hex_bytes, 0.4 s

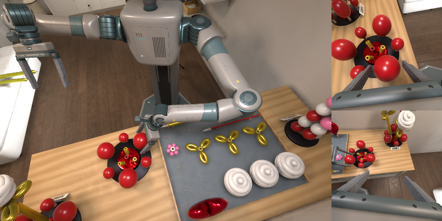R -532 486 447, 1 87 -50, -100 0 -2, 128. L -183 796 295, -50 85 -15, -27 1 96, 112. Base. Camera 882, -5 85 52, 100 6 0

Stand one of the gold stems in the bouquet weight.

8008008008008008000006B286A59E7FD5817FE1F5800800800
